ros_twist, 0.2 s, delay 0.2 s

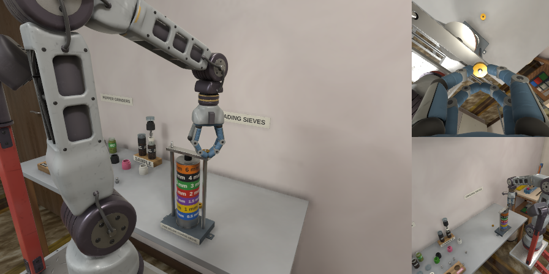R 592 -93 324, 0 0 -100, 67 -75 0, 21, tips 18 -19 146, 18 18 147, -18 6 143, -18 -7 143. Base. Camera 6 -414 599, 83 46 -32, 49 -87 3

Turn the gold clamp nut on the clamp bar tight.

twist: {linear: {x: -0.004, y: 0.040, z: -0.003}, angular: {x: -0.01, y: 0.01, z: -2.14}}
gripper: {position: 0.007}
thumb: {thumb_x: 0.000, thumb_y: -0.008, thumb_z: 0.000}
index: {index_x: 0.000, index_y: 0.007, index_z: 0.000}
middle: {middle_x: 0.000, middle_y: 0.016, middle_z: 0.001}
ring: {ring_x: 0.000, ring_y: -0.006, ring_z: -0.001}
cmd_vel: {linear: {x: 0.000, y: 0.000}, angular: {z: 0.00}}
